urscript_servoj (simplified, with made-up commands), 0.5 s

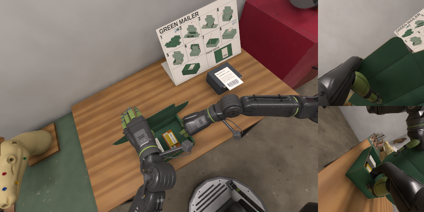R joints 38 43 -55 107 71 -41 -48, 466 -61 57, 41 20 -89, 5 97 24, 3, tips 16 39 123, 25 57 125, 10 57 125, -10 43 56, -22 42 51. L joints 42 29 -51 121 -4 -74 54, 547 75 210, 59 -8 -80, -79 11 -60, 96, tips 15 13 123, 21 -102 125, 4 -106 125, -13 -107 122, -28 -105 102. Torso joints 424. Base. Camera 291 74 729, 46 -15 -88, -58 -80 -17
right: servoj([0.6590, 0.7439, -0.9603, 1.8721, 1.2329, -0.7203, -0.8362])
right: rq_move(247)
right: set_thumb([0.016, 0.039, 0.123])
right: set_index([0.025, 0.057, 0.125])
right: set_middle([0.010, 0.057, 0.125])
right: set_ring([-0.010, 0.043, 0.056])
right: set_little([-0.022, 0.042, 0.051])
left: servoj([0.7366, 0.5076, -0.8856, 2.1091, -0.0671, -1.2839, 0.9464])
left: rq_move(0)
left: set_thumb([0.015, 0.013, 0.123])
left: set_index([0.021, -0.102, 0.125])
left: set_middle([0.004, -0.106, 0.125])
left: set_ring([-0.013, -0.107, 0.122])
left: set_little([-0.028, -0.105, 0.102])
set_torso([0.424])
set_base([0.000, 0.000, 0.0000])

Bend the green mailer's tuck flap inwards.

right: servoj([0.6507, 0.7374, -0.9709, 1.8524, 1.2369, -0.7179, -0.8533])
right: rq_move(255)
right: set_thumb([0.020, 0.070, 0.107])
right: set_index([0.021, 0.040, 0.117])
right: set_middle([0.005, 0.040, 0.116])
right: set_little([-0.021, 0.042, 0.051])
left: servoj([0.7230, 0.5099, -0.8885, 2.1096, -0.0865, -1.2692, 0.9573])
left: set_index([0.021, -0.106, 0.124])
left: set_little([-0.027, -0.104, 0.102])
set_base([0.000, 0.000, -0.0001])
